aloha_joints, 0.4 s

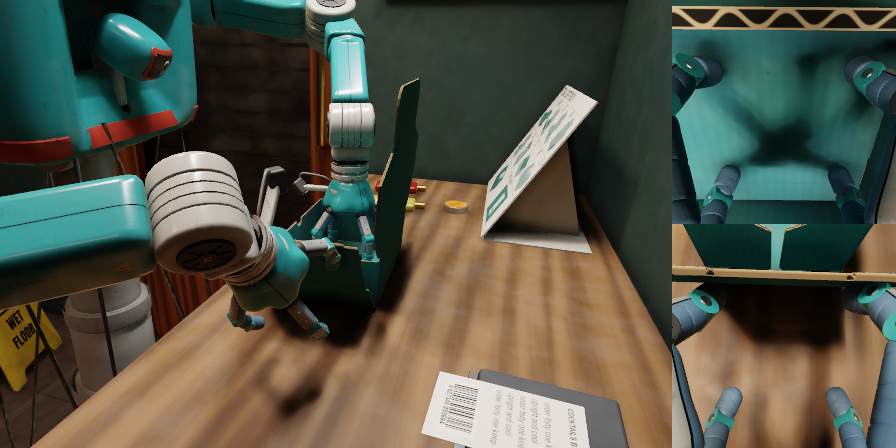R joints 18 45 -23 101 86 -69 73, 425 -208 81, 11 73 -68, 70 -54 -47, 91, tips 0 -53 123, 52 0 123, 0 52 123, -52 0 123. L joints 83 24 -105 82 88 -56 28, 437 71 14, 1 -1 -100, -66 75 -1, 96, tips 0 54 123, 55 0 122, 0 -55 123, -55 0 123. Torso joints 480. Base. Camera 563 -654 340, -19 92 -35, 98 20 1
[1.449, 0.412, -1.839, 1.440, 1.538, -0.974, 0.481, 0.76, 0.000, 0.054, 0.123, 0.055, 0.000, 0.122, 0.000, -0.055, 0.123, -0.055, 0.000, 0.123, 0.320, 0.777, -0.400, 1.761, 1.508, -1.201, 1.267, 0.73, 0.000, -0.053, 0.123, 0.052, 0.000, 0.123, 0.000, 0.052, 0.123, -0.052, 0.000, 0.123, 0.480, 0.000, 0.000, 0.000]

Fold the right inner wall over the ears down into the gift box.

[1.432, 0.404, -1.843, 1.421, 1.536, -0.963, 0.468, 0.76, 0.000, 0.055, 0.123, 0.055, 0.000, 0.123, 0.000, -0.055, 0.123, -0.054, 0.000, 0.124, 0.344, 0.645, -0.420, 1.723, 1.543, -1.142, 1.240, 0.73, 0.000, -0.053, 0.123, 0.052, 0.000, 0.123, 0.000, 0.053, 0.123, -0.052, 0.000, 0.123, 0.480, 0.000, 0.000, 0.000]
